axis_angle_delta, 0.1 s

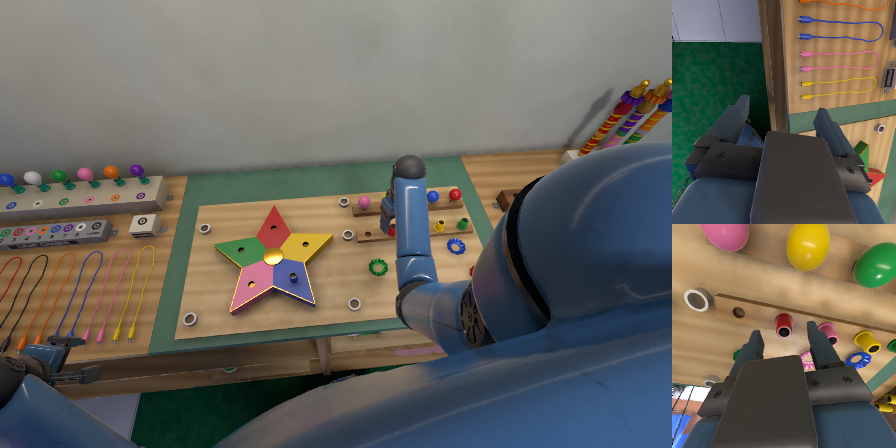R 463 -437 856, 0 0 -100, 0 -100 0, 63. L 438 388 959, 37 18 -91, 78 -59 20, 94. Base. Camera 93 -34 1617, 49 -27 -83, -48 -88 0

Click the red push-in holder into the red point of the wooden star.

right position: 0.0 0.0 -1.7; rotation: -0.84 0.54 0.00 0.3; gripper: 2.3
left position: 0.0 0.0 0.0
base: 0.0 0.0 0.0
